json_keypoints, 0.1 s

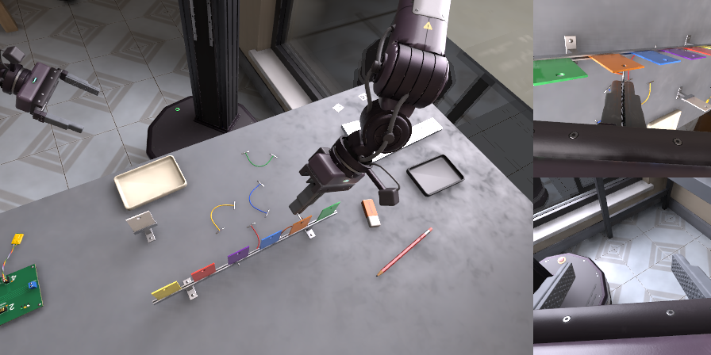R 410 -52 807, -30 80 -52, 93 36 1, 110. L 477 501 887, 44 -35 -83, 64 -52 56, 1. Camera 749 499 1410, -50 -12 -86, -38 92 9
{"right": {"points": [446.0, -147.7, 869.5, 349.3, -75.1, 806.2, 470.8, -28.8, 807.4]}, "left": {"points": [423.9, 542.2, 986.8, 483.5, 494.9, 893.4, 469.7, 506.2, 881.3]}}

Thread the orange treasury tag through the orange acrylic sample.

{"right": {"points": [446.0, -147.8, 869.4, 349.4, -75.1, 806.1, 470.9, -28.8, 807.4]}, "left": {"points": [429.3, 548.4, 987.4, 489.5, 500.6, 894.5, 474.7, 512.7, 881.5]}}
